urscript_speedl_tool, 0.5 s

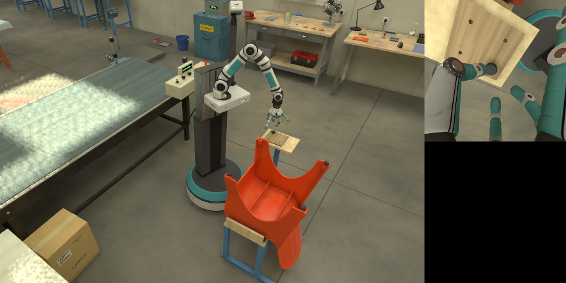R 494 1336 1926, -1 100 -1, -49 0 87, 52, tips 0 -34 146, 113 -36 129, 20 27 146, -20 28 146, -112 -37 129. Base. Camera 1840, 0 62 78, 100 0 0

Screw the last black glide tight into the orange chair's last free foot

speedl(in_tool([-0.041, 0.020, 0.068, 0.00, -0.01, -0.20]), a=5)
rq_move(171)
set_thumb([0.000, 0.000, 0.000])
set_index([0.000, 0.000, 0.000])
set_middle([0.000, 0.000, 0.000])
set_ring([0.000, 0.000, 0.000])
set_little([0.000, 0.000, 0.000])
set_base([0.000, 0.000, 0.000])
